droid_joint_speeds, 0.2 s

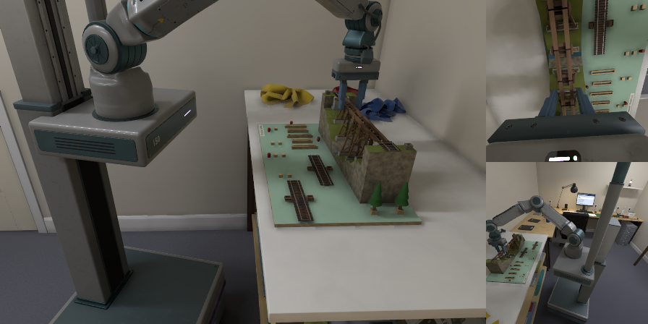R joints 11 57 51 82 -47 63 -56, 626 198 139, 0 1 -100, -97 -26 -1, 37. Torso joints 555. Base. Camera 548 -745 440, -21 86 -47, 97 23 0

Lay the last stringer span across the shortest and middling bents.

[0.00, 0.00, 0.00, 0.00, 0.00, 0.00, 0.00, 0.64, 0.000, 0.000, 0.000, 0.00]
